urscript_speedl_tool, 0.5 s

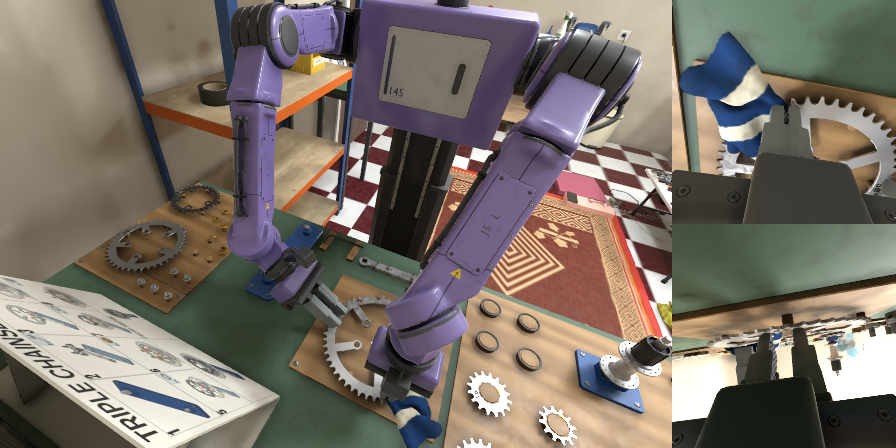R 39 515 331, 74 57 -35, 42 0 91, 18. L 129 519 204, 0 100 0, -91 0 42, 3. Base. Camera 546, 5 65 75, 100 -8 0

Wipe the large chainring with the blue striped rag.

speedl(in_tool([0.000, 0.000, 0.000, 0.00, 0.00, 0.00]), a=5) # right
rq_move(206) # right
speedl(in_tool([-0.022, -0.026, 0.000, 0.00, 0.00, 0.00]), a=5) # left
rq_move(241) # left
set_base([0.000, 0.000, 0.000])
